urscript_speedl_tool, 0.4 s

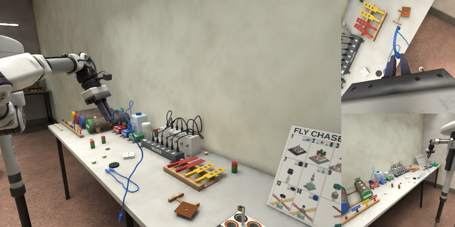R -241 188 814, 41 91 -8, -19 0 -98, 13. Base. Camera 504, -1 22 98, 100 4 0

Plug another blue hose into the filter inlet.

speedl(in_tool([0.055, 0.000, -0.133, 0.15, 0.65, -0.23]), a=5)
rq_move(255)
set_base([0.000, 0.000, 0.000])
